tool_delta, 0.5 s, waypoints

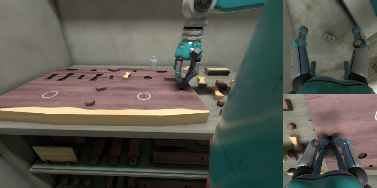R 150 160 380, 2 100 2, -58 -1 81, 9, tips 0 -10 124, 11 0 122, 0 13 124, -12 0 123. L -205 661 -406, 0 100 0, 62 0 79, 126, tips 0 73 123, 73 0 123, 0 -73 123, -73 0 123. Base. Head -52 30. Camera 1040, 0 50 86, 100 0 0

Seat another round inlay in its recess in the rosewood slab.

R502497507499499500491t500519488i477500484m500473482r525500483 L500500500 B500500500
